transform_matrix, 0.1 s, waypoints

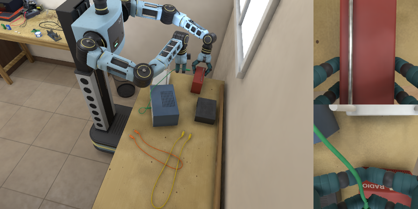R 492 25 152, 13 0 -99, -6 100 -1, 0, tips 19 -5 109, 19 6 110, -19 10 109, -19 -10 109. L 607 133 79, -5 -30 -95, -100 4 4, 55, tips 19 37 127, 19 -34 126, -19 -35 126, -19 37 126. Base. Camera 560 -913 946, -14 63 -77, 97 25 2
right matrix: -0.989 -0.064 0.134 0.492 -0.065 0.998 0.000 0.025 -0.134 -0.009 -0.991 0.152; gripper: 0.000; thumb: 0.019 -0.005 0.109; index: 0.019 0.006 0.110; middle: -0.019 0.010 0.109; ring: -0.019 -0.010 0.109
left matrix: -0.024 -0.999 -0.047 0.607 -0.952 0.037 -0.304 0.133 0.305 0.037 -0.952 0.079; gripper: 0.055; thumb: 0.019 0.037 0.127; index: 0.019 -0.034 0.126; middle: -0.019 -0.035 0.126; ring: -0.019 0.037 0.126
base: 0.000 0.000 0.000

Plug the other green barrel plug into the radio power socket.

right matrix: -0.996 -0.017 0.083 0.497 -0.022 0.998 -0.055 0.047 -0.081 -0.057 -0.995 0.092; thumb: 0.019 -0.003 0.108; index: 0.019 0.003 0.108; middle: -0.019 0.008 0.108; ring: -0.019 -0.007 0.108
left matrix: -0.019 -0.999 -0.043 0.607 -0.953 0.031 -0.301 0.135 0.302 0.035 -0.953 0.075; gripper: 0.041; thumb: 0.019 0.014 0.122; index: 0.019 -0.001 0.111; middle: -0.019 0.000 0.112; ring: -0.019 0.001 0.114
base: 0.000 0.001 0.001
